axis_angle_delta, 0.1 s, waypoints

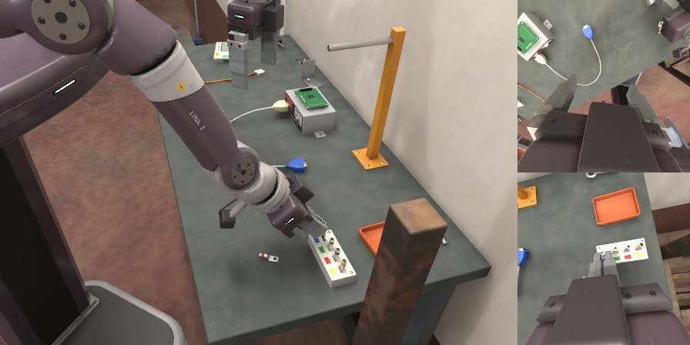R 544 184 58, 45 46 -77, 71 -70 -1, 7. L 360 304 254, 0 0 -100, 0 -100 0, 94. Camera 703 -313 606, -37 67 -64, 88 48 0

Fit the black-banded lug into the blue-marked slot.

right position: 0.0 0.1 -0.3; rotation: -0.11 0.12 -0.99 0.5; gripper: 0.0
left position: 0.0 0.0 0.0; rotation: 0.68 -0.73 -0.04 0.1
